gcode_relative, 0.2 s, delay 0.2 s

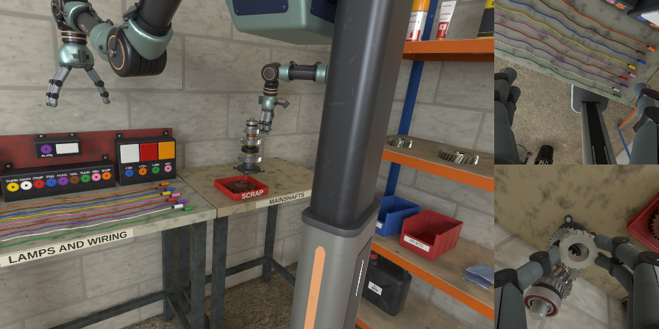R 402 -478 219, 11 -16 -98, -28 94 -18, 36, tips 0 -26 144, 12 27 146, -12 27 146. L 607 186 340, 0 0 -100, 0 -100 0, 126, tips 0 75 145, 12 -74 147, -12 -74 147. Base. Camera -284 598 449, 56 -77 -30, -80 -60 6

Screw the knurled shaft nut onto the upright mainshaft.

T1 G91 G1 X9.3 Y-2.7 Z19.5 A-0.8 B-0.6 C8.2 S21.3
